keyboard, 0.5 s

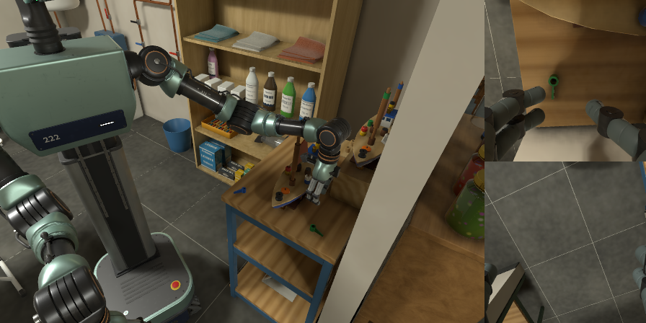R -247 638 195, 0 100 0, 84 0 54, 126, tips 0 -75 146, 12 74 147, -12 74 147. L 245 641 642, 0 100 0, 68 0 73, 38, tips 0 28 146, 12 -27 147, -12 -27 146. Base. Camera 785, 0 62 79, 100 0 0

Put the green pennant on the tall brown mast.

L> a2 f40 s11 k1 e11 j1
